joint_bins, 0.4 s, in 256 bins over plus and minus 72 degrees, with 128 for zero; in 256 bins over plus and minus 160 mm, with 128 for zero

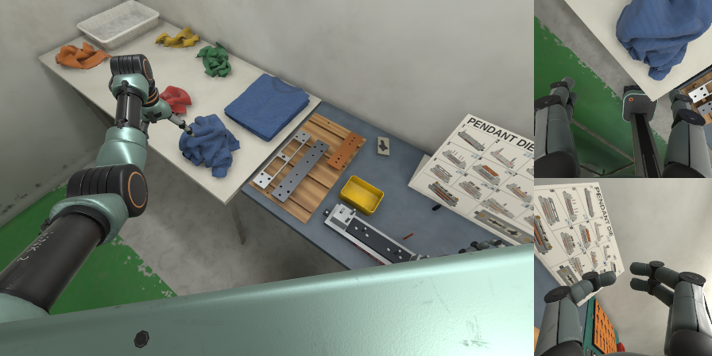R joints -55 32 96 84 80 -21, 194 -585 225, 61 -76 22, -31 3 95, 17, tips 0 -17 129, 12 16 130, -12 16 130. L joints 51 0 47 0 -99 90, 657 237 218, 0 0 -100, 0 -100 0, 126, tips 0 75 145, 12 -74 147, -12 -74 147. Torso joints 863. Base. Camera 119 -10 807, 50 -7 -87, -14 -99 0

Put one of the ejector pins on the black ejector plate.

131 123 122 150 144 177 34 128 128 128 128 128 128 128 128 128 128 128 128 128 128 128 255 128 128 128 128 128 128 128 128 128 128 128 128 128
